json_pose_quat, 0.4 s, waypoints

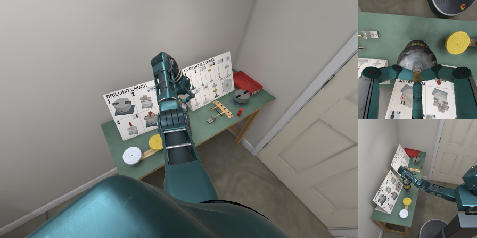R 455 439 266, 0 0 -100, -79 61 0, 18, tips 0 -18 136, 15 8 136, -15 9 136. Base. Head 46 52. Camera 81 54 825, 42 44 -79, 72 -69 0
{"arm": {"position": [0.455, 0.439, 0.266], "rotation": [0.000, 0.440, -0.898, -0.001], "gripper": 0.018, "thumb": [0.000, -0.018, 0.136], "index": [0.015, 0.008, 0.136], "middle": [-0.015, 0.009, 0.136]}, "base": [0.000, 0.000, 0.000], "head": [0.806, 0.913]}

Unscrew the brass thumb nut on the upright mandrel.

{"arm": {"position": [0.454, 0.439, 0.265], "rotation": [0.002, 0.765, -0.644, -0.001], "gripper": 0.003, "thumb": [0.000, -0.016, 0.134], "index": [0.011, 0.007, 0.133], "middle": [-0.012, 0.007, 0.134]}}
